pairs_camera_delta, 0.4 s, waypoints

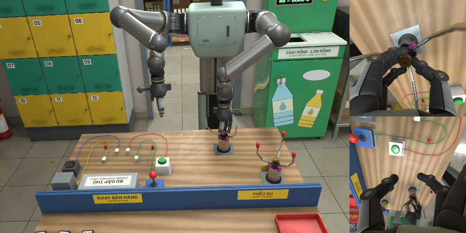R -67 -27 1423, 5 86 51, -20 -49 85, 38, tips 0 -29 145, 23 103 129, 0 27 146, -23 103 129. L 252 73 1568, 8 83 55, -39 54 -75, 20, tips 0 15 143, 23 -8 143, 0 -23 148, -23 -8 143. Base. Camera 996, -5 -86 -51

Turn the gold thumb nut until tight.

R: position x=+0 y=+0 z=+0 rotation rx=-0.1 ry=+0.0 rz=+0.0 grip=+1 thumb thumb_x=+0 thumb_y=+0 thumb_z=+0 index index_x=+0 index_y=+0 index_z=+0 middle middle_x=+0 middle_y=+0 middle_z=+0 ring ring_x=+0 ring_y=+0 ring_z=+0 | L: position x=-2 y=-2 z=+3 rotation rx=+3.5 ry=+45.3 rz=+27.2 grip=-15 thumb thumb_x=+0 thumb_y=-8 thumb_z=-2 index index_x=+0 index_y=-2 index_z=+1 middle middle_x=+0 middle_y=+16 middle_z=-4 ring ring_x=+0 ring_y=-1 ring_z=+1 | base forward=+0 left=+0 turn_left=+0.0
